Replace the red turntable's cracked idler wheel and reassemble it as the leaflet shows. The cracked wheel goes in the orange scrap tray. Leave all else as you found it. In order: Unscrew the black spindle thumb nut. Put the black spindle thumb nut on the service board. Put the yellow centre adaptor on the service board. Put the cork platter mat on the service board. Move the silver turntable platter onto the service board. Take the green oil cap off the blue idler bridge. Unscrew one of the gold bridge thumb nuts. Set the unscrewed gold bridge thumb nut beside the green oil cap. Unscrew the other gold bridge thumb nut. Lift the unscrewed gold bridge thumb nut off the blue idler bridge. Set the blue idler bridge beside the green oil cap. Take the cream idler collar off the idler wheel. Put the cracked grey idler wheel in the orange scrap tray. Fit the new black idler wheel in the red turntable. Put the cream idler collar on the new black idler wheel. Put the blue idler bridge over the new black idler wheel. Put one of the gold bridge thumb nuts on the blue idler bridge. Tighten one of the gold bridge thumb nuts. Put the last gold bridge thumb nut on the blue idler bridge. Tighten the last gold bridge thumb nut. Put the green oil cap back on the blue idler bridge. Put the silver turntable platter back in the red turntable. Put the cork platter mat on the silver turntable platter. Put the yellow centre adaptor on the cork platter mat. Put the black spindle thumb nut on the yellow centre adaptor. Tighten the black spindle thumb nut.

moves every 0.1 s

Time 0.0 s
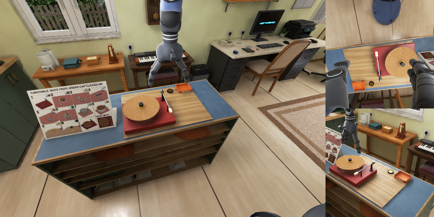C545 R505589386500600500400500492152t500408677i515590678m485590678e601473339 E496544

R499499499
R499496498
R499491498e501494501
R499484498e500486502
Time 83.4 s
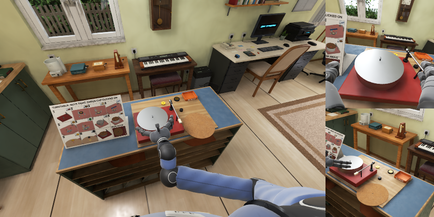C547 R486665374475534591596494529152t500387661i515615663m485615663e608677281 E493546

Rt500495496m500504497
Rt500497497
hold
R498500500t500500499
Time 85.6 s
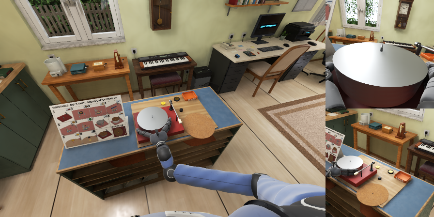C547 R483688390473517595596494528152t500381656i515619660m485619660e612673286 E493546

R499501499
hold
R499501498
hold
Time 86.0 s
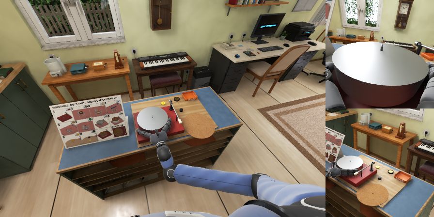C547 R483689390473517595596494528152t500381656i515619660m485619660e612673285 E493546

R499501499
R499499499
Rt500499500
hold
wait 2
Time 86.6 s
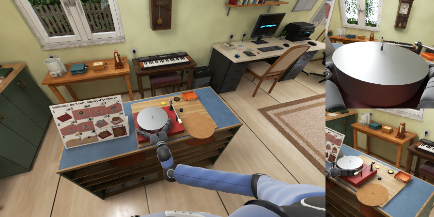C547 R483689390473518595596494528152t500381657i515619660m485619660e612673285 E493546

hold
R499498498t500508507i500492504m500492504
R499498497t500514512i500487509m500487509
R499498497t500514511i500487508m500487508
Rt500514510i500501499m500489507
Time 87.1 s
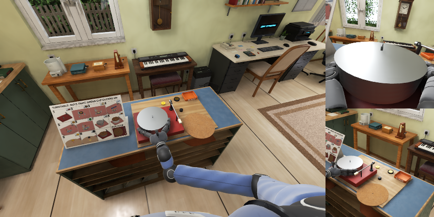C547 R483689389473518595596494528152t500390665i515613664m485610666e612674285 E493546

R498499499t500507504i500499500m500494503
Rt500518509i500489506m500484508
Rt500530512i500477512m500473512
Rt500534513i500473513m500468513
Rt500535514
Rm500469513
Ri500474513
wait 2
R499499502
R498499503
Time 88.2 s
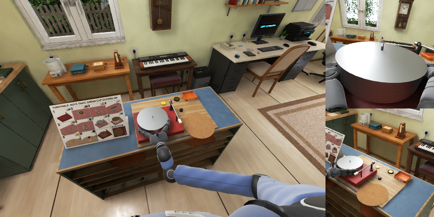C547 R483689389473517595596494528152t500392667i515612664m485609666e612674285 E493546

R497498504
R497497505t500534513i500473513
R497494505
R497491505
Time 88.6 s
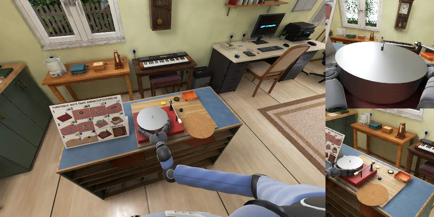C547 R482688389474518595596494528152t500392667i515612664m485609666e612674285 E493546

R497486505501500500500
R497482505503500501500t500536514i500476512
R497481505504500501500
R497482505505500501500
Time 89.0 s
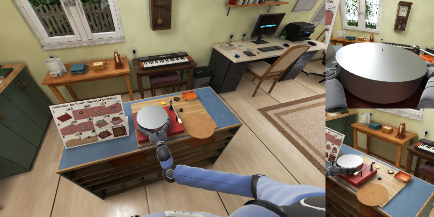C547 R482684389474515595596494527152t500393667i515612664m485609666e611674285 E493546

R497483505506500502500e501497507
R497483505508500502500
R497485505509499502500
R497486505509499502500
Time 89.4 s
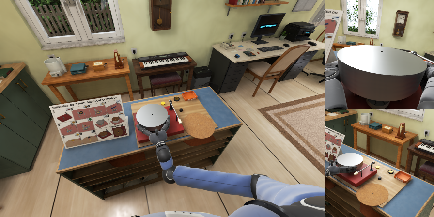C547 R482680389473506596596494527152t500393667i515612664m485610665e611674285 E493546

R497487505508500503500
R497487506508500503500
R497490506
hold
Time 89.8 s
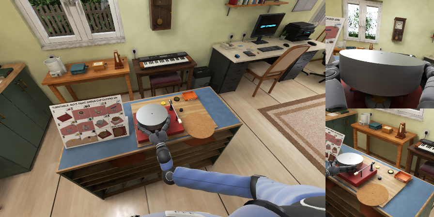C547 R482678389473499596596494527152t500393667i515611665m485610665e611675284 E493546

hold
R497494506499500499500
R497494506495500498500
R497493505492499497500
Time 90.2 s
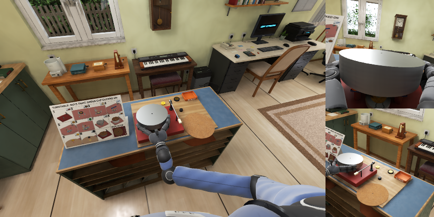C546 R482678389474503596596494526152t500393667i515611665m485610665e610675284 E493546

R497492504491499497500e505493512
R496492504491499497500
R496492504490500497500
R496492504490500497500
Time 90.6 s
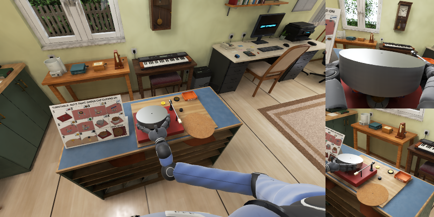C546 R482676388474520595596494527152t500393667i515611665m485610665e611674287 E493546

R495492504492499497500
R496494504495499498500
R496496504
hold
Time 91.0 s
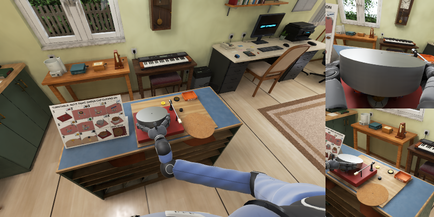C546 R482675388475527593596494528152t500394667i515611664m485611665e609674288 E493546

hold
R496496503500499500500
R497495503499499500500
R497495503
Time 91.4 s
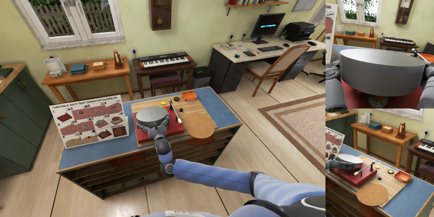C547 R482675388475528593596495528152t500394667i515611664m485611665e609674288 E493546

hold
hold
Rt500495495i500500501m500500501
R497496502t500491492i500501500m500500501
R497496502t500488488i500499500m500499500
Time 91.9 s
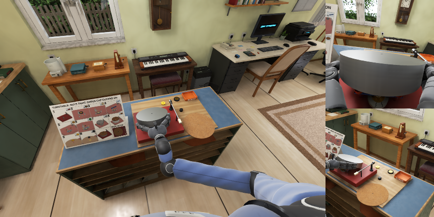C547 R482675389475528593596495528152t500390664i515613664m485614664e609674289 E493546

Rt500492494
Rt500501501i500498501m500496502
Rt500505506
hold
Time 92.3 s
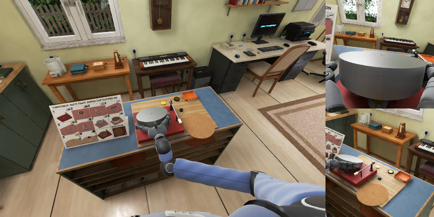C547 R482674389475528593596495528152t500385659i515614663m485614663e610673288 E493546

hold
hold
hold
hold
R498499497501496499500
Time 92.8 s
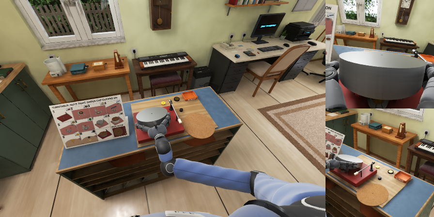C547 R482674389474528593596495528152t500388663i515614663m485614663e610673288 E493546

R499499494501493499500
R501500490502489499500
R501502487503486499500
R502503485503482499500
